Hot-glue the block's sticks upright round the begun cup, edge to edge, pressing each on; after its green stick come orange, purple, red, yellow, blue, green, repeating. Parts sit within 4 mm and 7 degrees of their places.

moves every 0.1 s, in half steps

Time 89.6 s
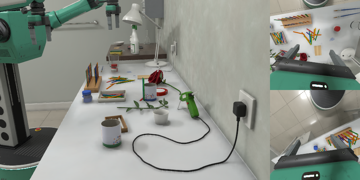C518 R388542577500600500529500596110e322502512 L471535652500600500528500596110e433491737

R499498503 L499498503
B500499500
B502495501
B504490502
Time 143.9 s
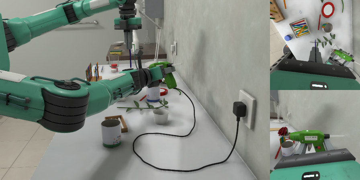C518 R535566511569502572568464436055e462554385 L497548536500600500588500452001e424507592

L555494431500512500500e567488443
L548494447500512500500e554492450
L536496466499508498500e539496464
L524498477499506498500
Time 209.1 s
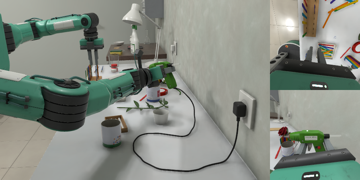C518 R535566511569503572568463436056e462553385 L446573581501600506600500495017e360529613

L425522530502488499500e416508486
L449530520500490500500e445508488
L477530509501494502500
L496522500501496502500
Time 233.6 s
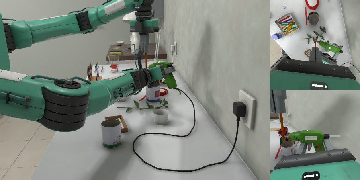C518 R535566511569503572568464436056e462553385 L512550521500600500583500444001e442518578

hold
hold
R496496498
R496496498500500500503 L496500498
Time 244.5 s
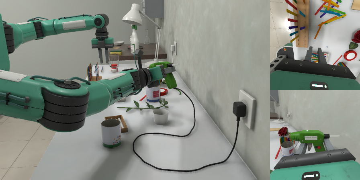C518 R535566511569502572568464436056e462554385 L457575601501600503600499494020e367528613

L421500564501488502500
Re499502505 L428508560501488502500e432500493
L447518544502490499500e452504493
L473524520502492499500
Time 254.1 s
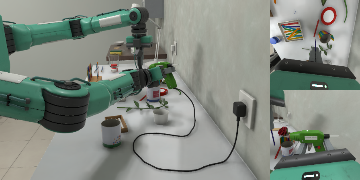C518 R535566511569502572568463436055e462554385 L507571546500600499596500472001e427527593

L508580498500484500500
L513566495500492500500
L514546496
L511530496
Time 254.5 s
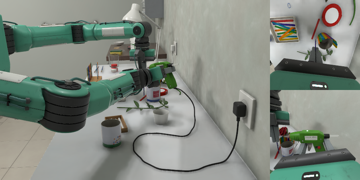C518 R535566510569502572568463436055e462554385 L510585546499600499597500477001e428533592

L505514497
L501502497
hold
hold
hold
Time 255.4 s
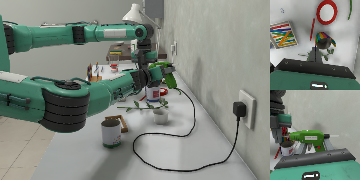C518 R535566511569502572568463436055e462554385 L512586546499600499593500462001e430534590

L502502499502508499500
L499504503500510500500
L498506504500508500500
L499506503
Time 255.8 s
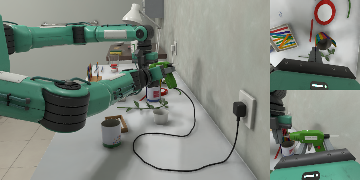C518 R535566511569502572568463436055e462554385 L512588547499600499590500457001e430534590

L500508500500496500500
L500508500500488500500
L500506500500484500500
L502504499500482500500
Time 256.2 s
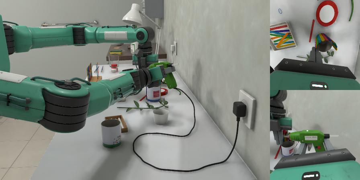C518 R535566511569502572568463436055e462554385 L513590547499600499593500464001e430535590

L502502499500482500500
L501500497500484500500
L499498498
L499498498502498499529
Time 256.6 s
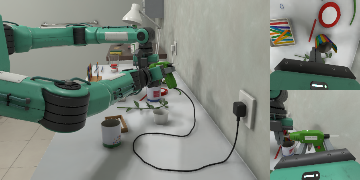C518 R535566511569502572568463436055e462554385 L513590547499600499597500474001e430536590

hold
hold
hold
L497498499
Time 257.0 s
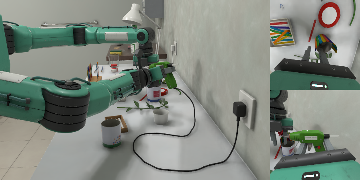C518 R535566511569502572568463436055e462554385 L514590547500600500597500474030e430536590

L500504504500498500500
L503514510502496499500
L502532508502496499500
L502546503
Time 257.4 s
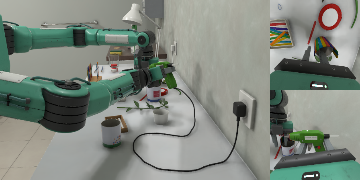C518 R535566511569502572568463436055e462554385 L514596549500600500597500476030e430537590

L500540500e506510494
L497524499
L497510499
hold
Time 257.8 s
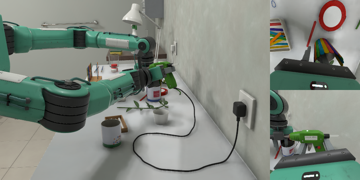C518 R535566511569502572568463436055e462554385 L514601549500600500597500476030e430539589

hold
L499496498500498500478
hold
hold
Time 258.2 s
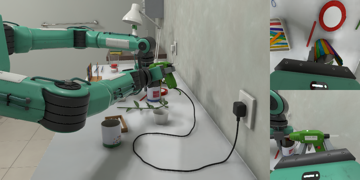C518 R535566511569502572568463436055e462554385 L515601549500600500597500477006e431539589

hold
L497498499500502500500
L497498499500508500500
L497498502502514499500
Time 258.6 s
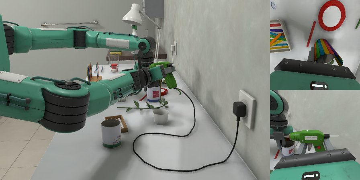C518 R535566511569502572568463436055e462554385 L515601549500600500597500475006e431539589

L498498504502516499500
L498498504500516500500
L499498503500516500500
L498498501500516500500
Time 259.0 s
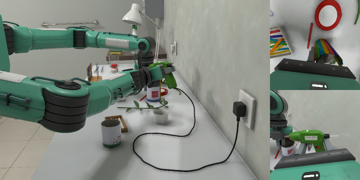C518 R535566511569502572568463436055e462554385 L515601550500600500592500462006e430539590

L497498499500510500500
hold
hold
L497498499500500500514
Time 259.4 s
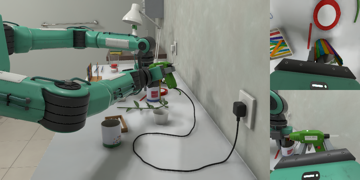C518 R535566511569502572568463436055e462554385 L515601550500600500591500459008e430539590

hold
hold
hold
L499488498
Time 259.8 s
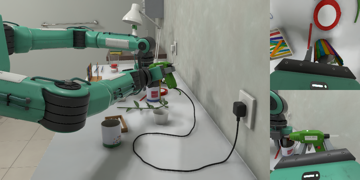C518 R535566511569502572568463436055e462554385 L514601551500600500591500459020e430539590

L499476498
L498454497
L496426498
L496406500502498499500
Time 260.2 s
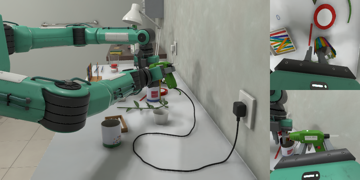C518 R535566511569502572568463436055e462554385 L514589550500600500591500459020e430536590

L490398506502492499500e499462503
L471418521500488500500e480466518
L441454546500488500500
L421484564503488501497
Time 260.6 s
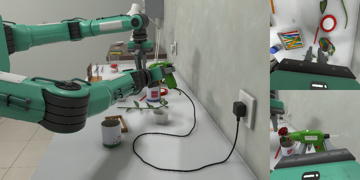C518 R535566510569502572568463436055e462554385 L506575558501600501594500467020e423530595

L414494568502488499500
L415496565500490500500
L416496567501490502500
L416498567501488502500
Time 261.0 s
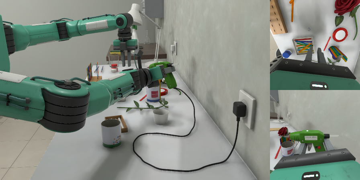C518 R535566511569502572568463436055e462554385 L488575573501600502597500475017e404530606

L414500568501488502500
L414498568502488499500
L416496567502490499500
L416496567501490502500
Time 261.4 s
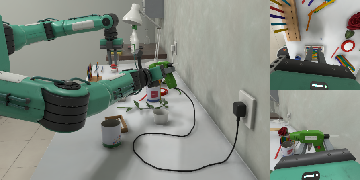C518 R535566511569502572568463436055e462554385 L470575589501600503599500483017e382530612

L416498567501488502500
L416498567503488501500
L416498567502490499500
L416498567500490500500e415500496
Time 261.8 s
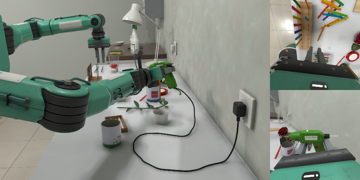C518 R535566511569502572568463436055e462554385 L452575604501600503600500491017e362528613

L415498565501488502500e420504493
L419500563503488501500
L426506559502488499500
L446516543500492500500
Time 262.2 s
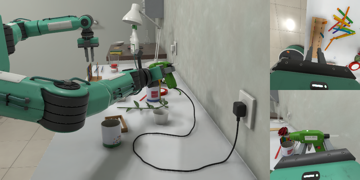C518 R535566511569502572568463436055e462554385 L436577618500600504600499500017e344529610

L473524520501494502500
L493522504
hold
hold
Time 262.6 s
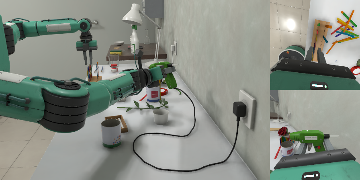C518 R535566511569502572568463436055e462554385 L434580620499600504600500502017e341528610

L498496497
hold
hold
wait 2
L499514498
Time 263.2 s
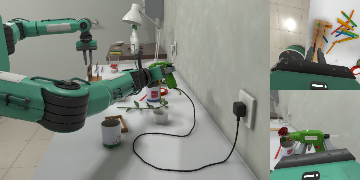C518 R535566511569502572568463436055e462554385 L434580619500600504600500502017e341528610

L498530497502500499500
L498536497
L498532497502498499500
L499518498
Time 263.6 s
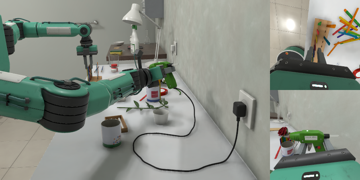C518 R535566511569502572568463436055e462554385 L434588619500600505600500503017e341527610

L499504498
hold
L496498498500500500483
hold
